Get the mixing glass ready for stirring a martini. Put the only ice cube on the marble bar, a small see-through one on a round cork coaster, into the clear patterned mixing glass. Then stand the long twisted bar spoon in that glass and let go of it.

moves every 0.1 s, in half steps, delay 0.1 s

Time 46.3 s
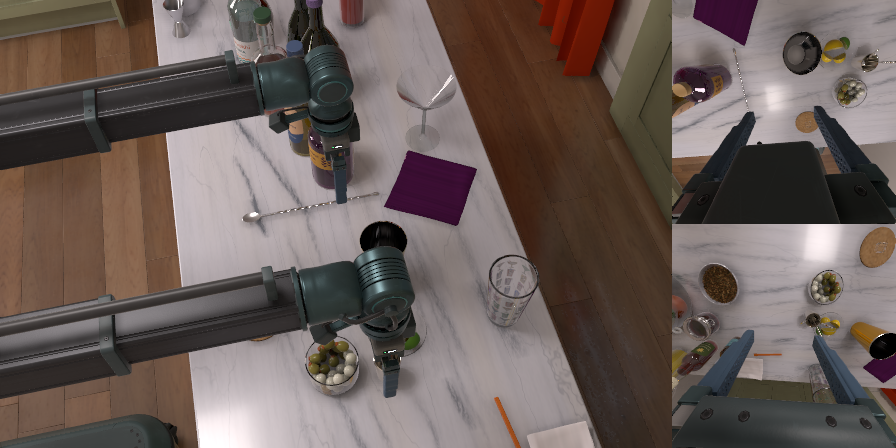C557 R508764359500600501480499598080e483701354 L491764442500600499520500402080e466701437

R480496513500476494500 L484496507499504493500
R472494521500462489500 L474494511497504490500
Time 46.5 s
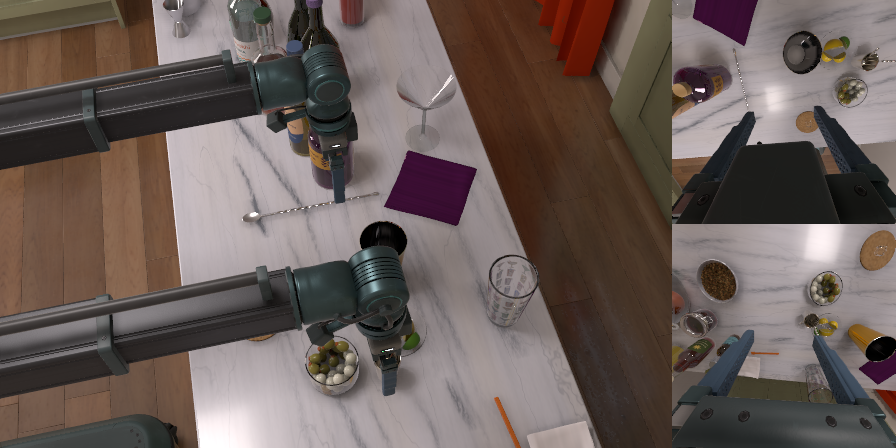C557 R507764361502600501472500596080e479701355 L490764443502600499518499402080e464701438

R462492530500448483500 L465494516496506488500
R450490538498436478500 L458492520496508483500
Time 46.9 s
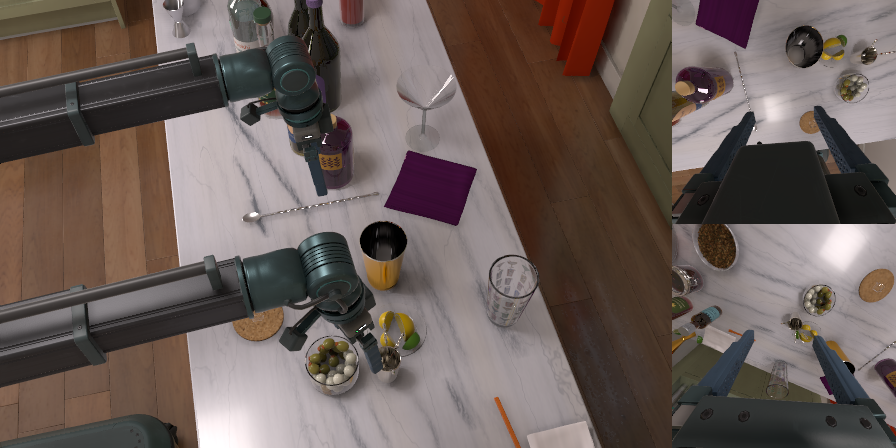C557 R497763369517598504432509573080e461701360 L481763447514599495512493401080e448701443

R443484544487424473500 L449488525496512479500
R445482545483426472500 L449486525496510479500
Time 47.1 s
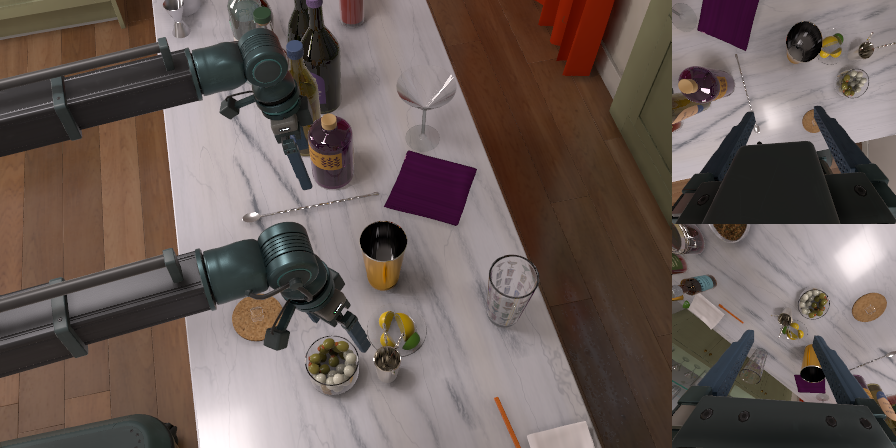C557 R489761375528596506413523543080e449701363 L474762451523597492506490401080e438701447

R443480544482426471500 L445484523496510479500
R443478544479428472495 L445482525498512478500
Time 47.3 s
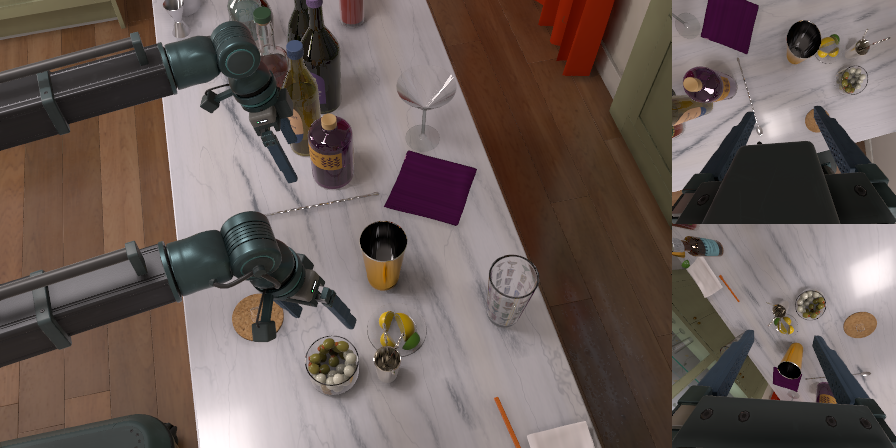C557 R485759379535594507408532522080e438701365 L470760453529595490502489401080e428701450

R443476544475430471500 L442478526499512476500
R443472544472430469490 L439476527497512475500
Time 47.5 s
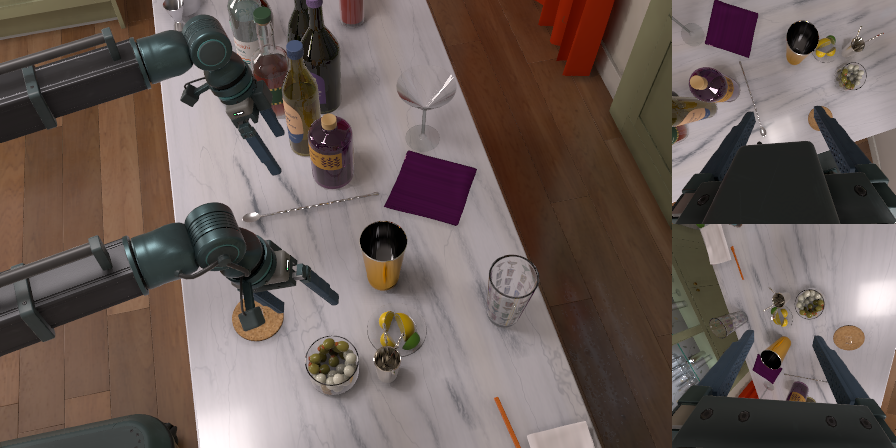C557 R477756385545589510412546486080e428701368 L462758457539591487495488401080e418701453

R443470546468430468500 L437472528497512475500
R443470544465434469489 L436468530498512473500
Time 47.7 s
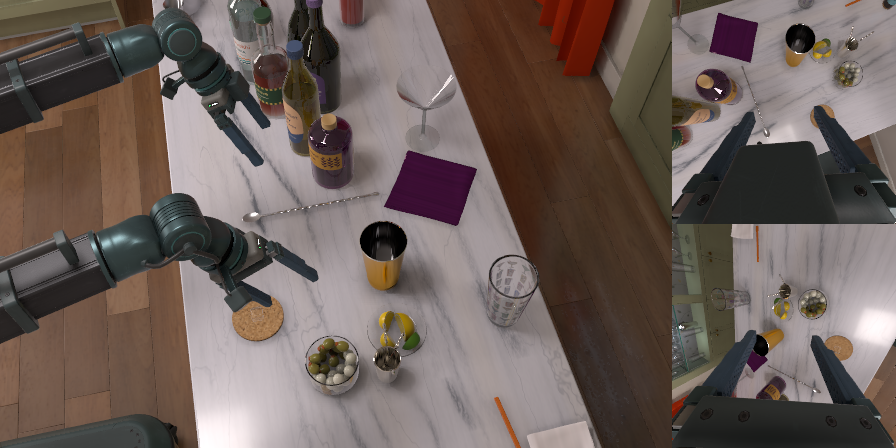C557 R471753391553584511426552458064e417701370 L455755460548586484489488401080e407701457

R443468544461436467500 L433466531499512471500
R443466544460438466495 L433464531500510472500
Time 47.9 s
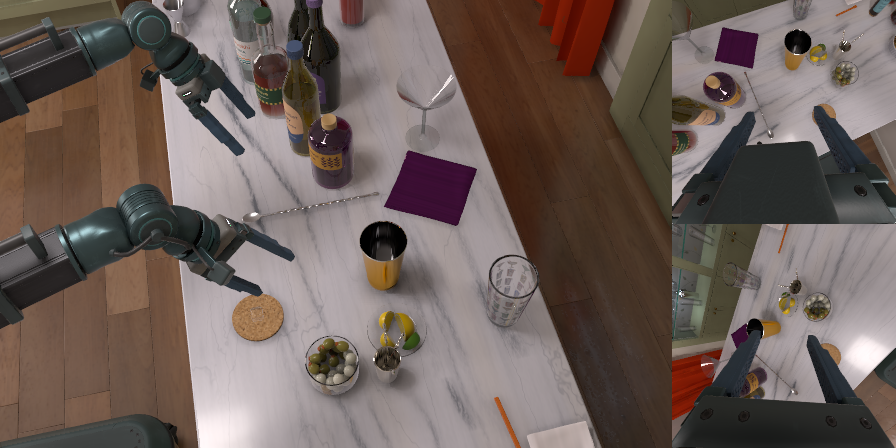C557 R465750396560579512446552434058e407701373 L448751464556581481483489402080e395701461

R449466540463446470500 L440464525502510475500
R457470532467456474500 L451468521500508478500
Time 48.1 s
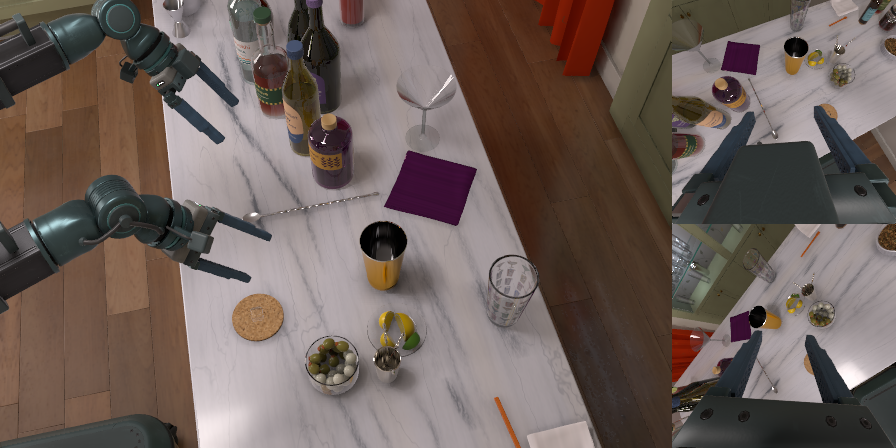C557 R461748399565575514461548421058e399701375 L443749466561576480480491403080e385701463

R463474528469462476500 L456470519501506481500
R460472529465462475494 L453468520502508479500
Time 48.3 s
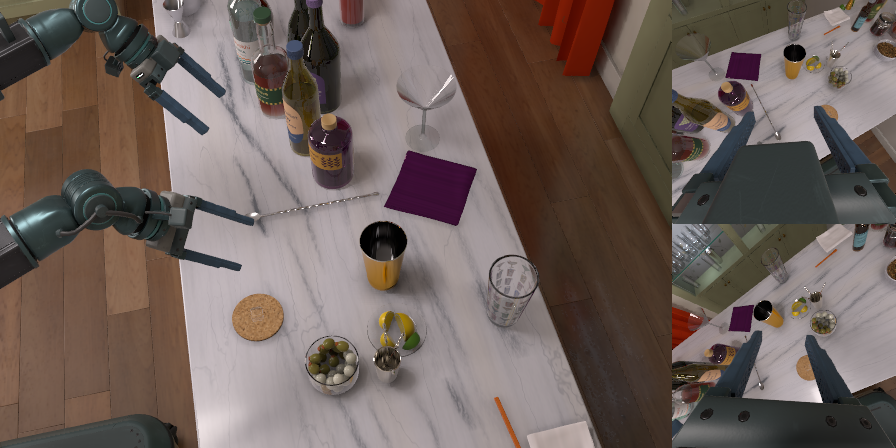C557 R456745402569571515478540411058e393701377 L438746468567571479477493403080e378701465

R453464535458456470500 L445462523501508477500
R451464536456458469500 L445460525501508477500
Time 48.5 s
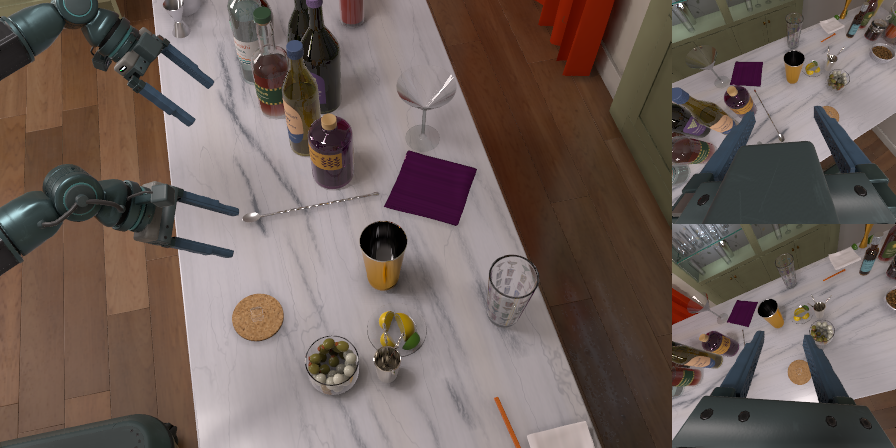C557 R450740408576563516502522402052e386701379 L431741472573564476472496404080e370701468

R459468531461466474500 L453466520502506479500
R471476523471476480500 L467474513502504486500
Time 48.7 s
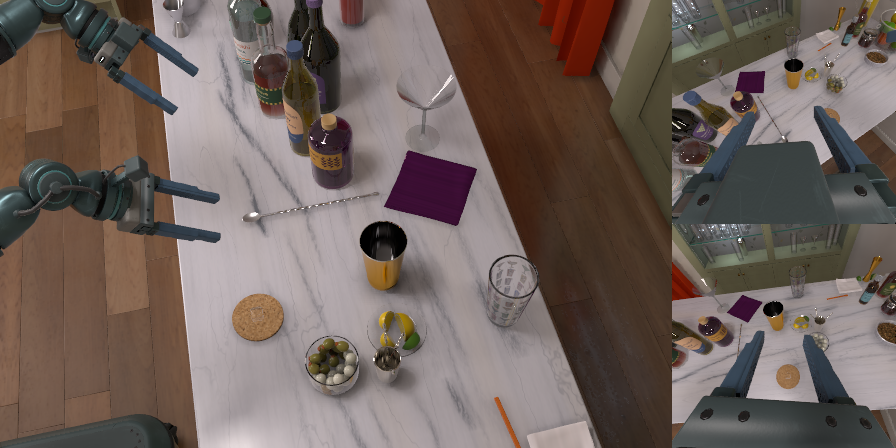C557 R447738410579559516513510401052e380701381 L427738474577559475470498405080e363701470

R481484514483484489500 L480482507502502490500
R491490505491492494497 L490488504500502496500
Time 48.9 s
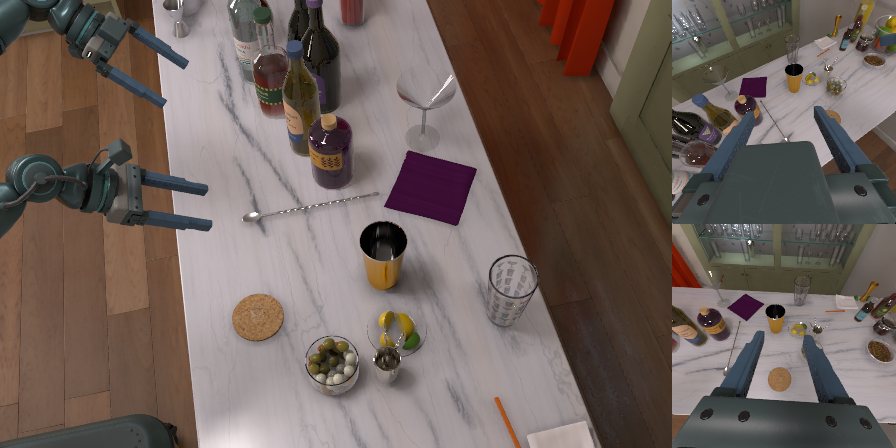C557 R445736412581557517519502402052e377701382 L424736475579556475470500405080e360701471

R496494500497496497500 L496494500
L498496499500500500500
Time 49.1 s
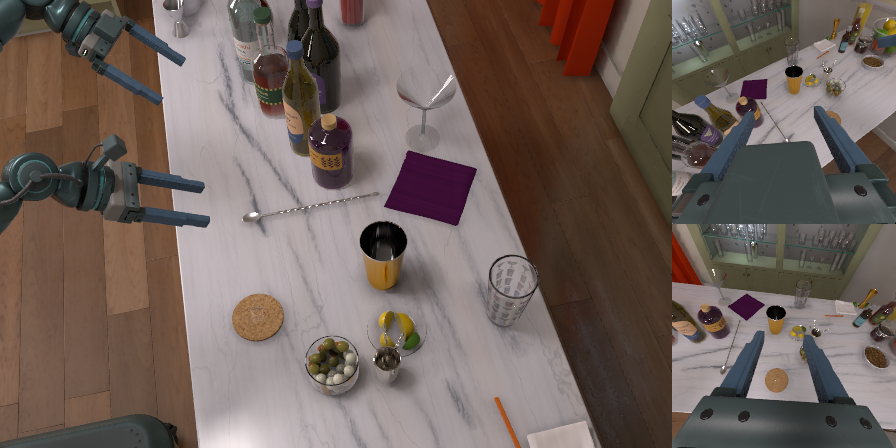C557 R444736413581556517521500402052e377701382 L424736475579556474469500405080e360701472

R499498497
L499498497
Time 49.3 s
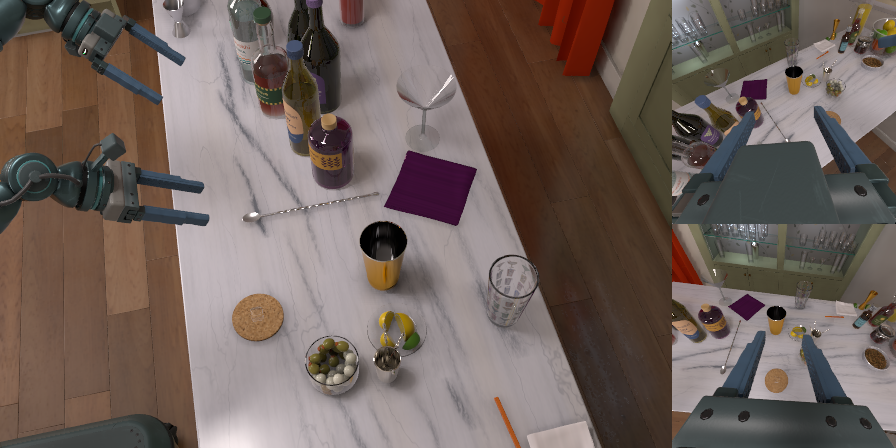C557 R444736413581556518521500402049e376701382 L424736475579556474469500405080e360701472

L499498497
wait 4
R498498495 L498496495
hold
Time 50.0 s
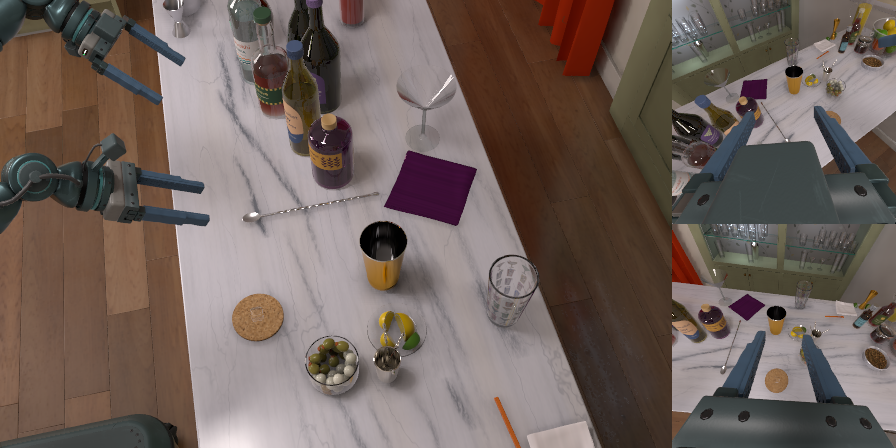C557 R444736413581556518521500402049e376701382 L424736475579556474469500405080e360701471

hold
hold
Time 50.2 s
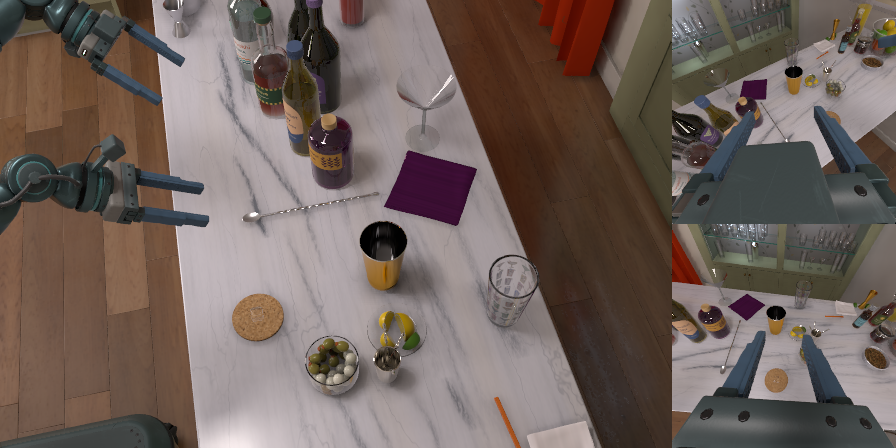C557 R444736412581556518521500402049e376701382 L424736475579556474469500405080e360701471

hold
R498502499 L499500497
R498508499e499510502 L499508497e500510500
R499516497e499518502 L498516499e500518500
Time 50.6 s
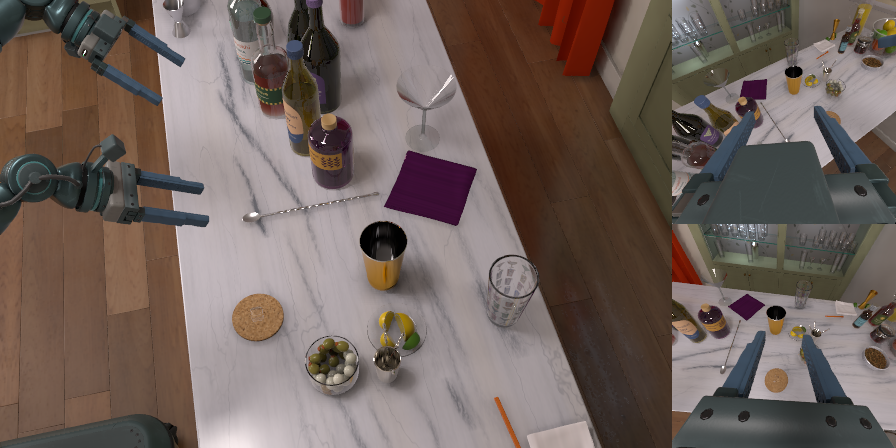C557 R444736413581556518521500402049e376702382 L424736475579556474469500405080e360702471

R499522497e500524500 L498522499e500524500
R499528497e500530500 L499528497e500530500
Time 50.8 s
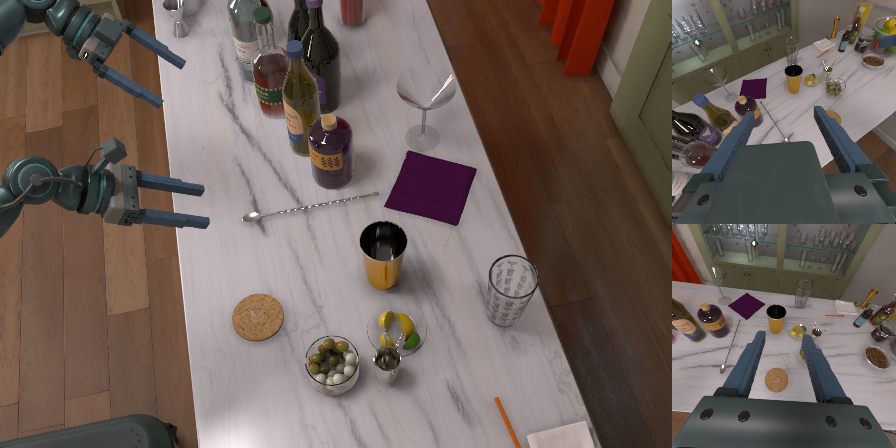C557 R444739412581556518521500402049e376704382 L424739475579556474469500405080e360704471

R499536497e499536502 L499534497e500536500
R499542497e501540503 L499542497e501540498
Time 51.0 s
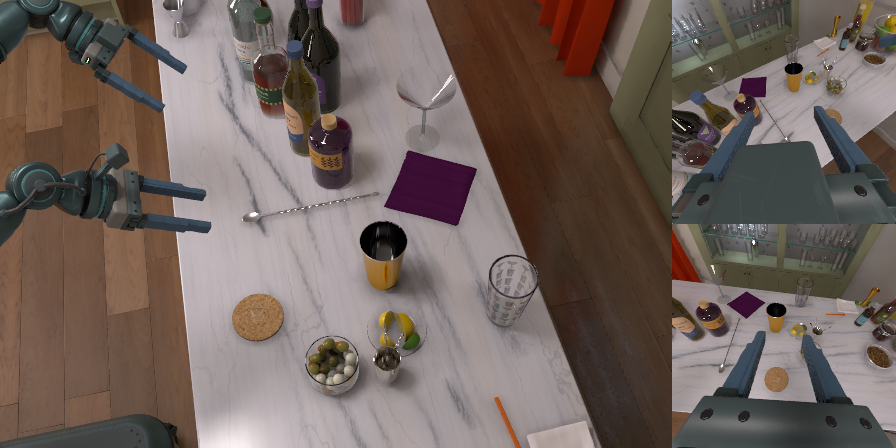C557 R444744412581556518521500402049e376708382 L424743475579556474469500405080e360708471

R499548497e503542503 L499548497e503542499
R499554497e506544502 L499552497e504544500
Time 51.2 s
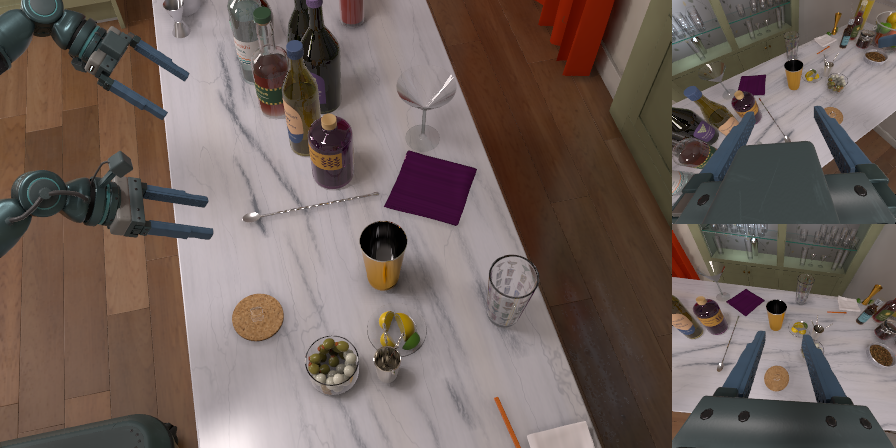C557 R444749412581556517521500402049e377713382 L424749475578556474469500405080e360713471

R499552497e503542503 L499550497e503542499
R498548499e501542503 L498546499e500542500
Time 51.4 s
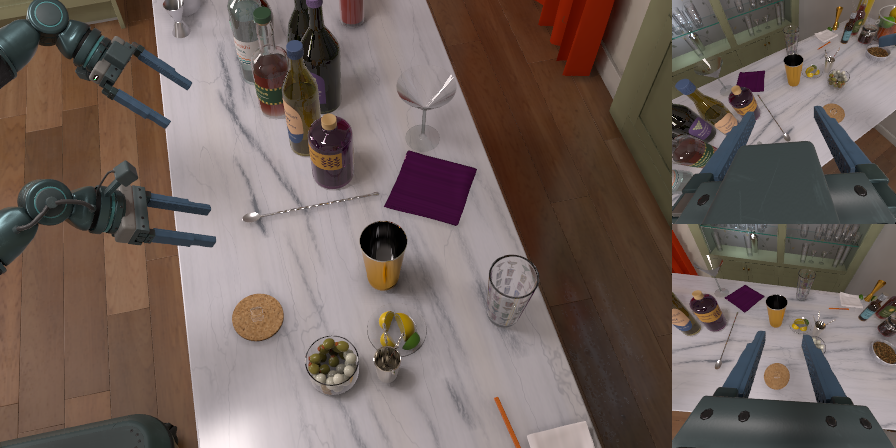C557 R444754412580558517521500402049e377718382 L424754475578557474469500405080e360718471

R498548499e501542503 L498546499e500542500
R499546497e501542503 L499546497e500542500
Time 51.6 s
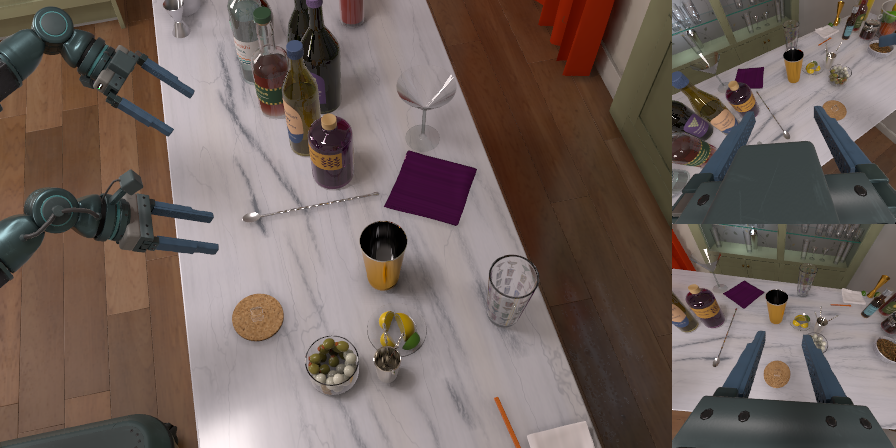C557 R444758412580558517521500402049e377723382 L424758475578557474469500405080e360723471

R499544497e500542500 L499544497e500542500
R499548497e501542503 L499548497e500542500
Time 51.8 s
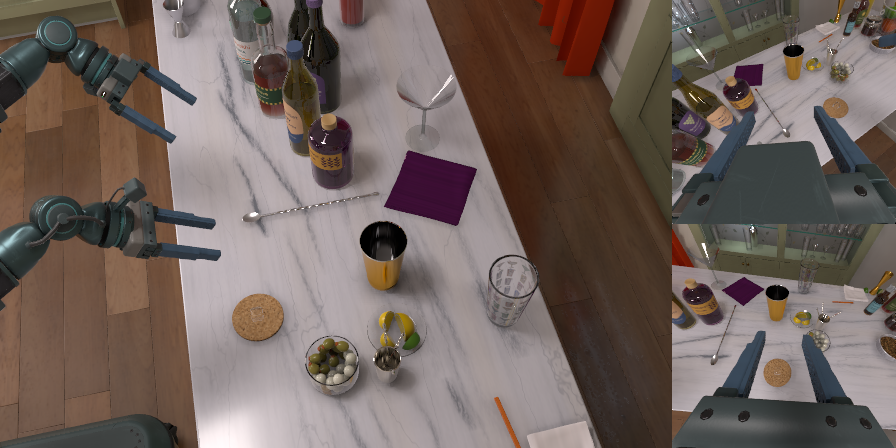C557 R444763412580557517521500402049e377728382 L424763475578557474469500405080e360728471

R499548497e501542503 L499548497e501542498
R499548497e501542503 L499546497e500542500
